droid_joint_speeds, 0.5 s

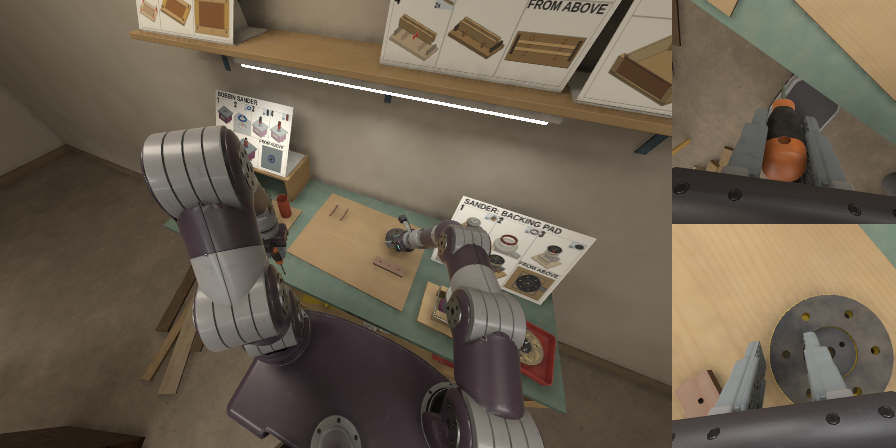R joints -13 74 13 63 82 23 55, 599 30 53, 31 48 -82, 88 -47 6, 39. L joints 39 -7 34 125 0 28 165, 251 345 274, 1 1 -100, 41 -91 0, 33. Torso joints 872. Base. Camera 11 32 880, 55 25 -80, 42 -91 0

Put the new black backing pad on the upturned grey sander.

[0.00, 0.06, -0.01, -0.05, 0.00, 0.00, 0.01, 0.59, 0.00, 0.00, 0.00, 0.00, 0.00, 0.00, 0.00, 1.00, 0.000, 0.000, 0.000, 0.000]
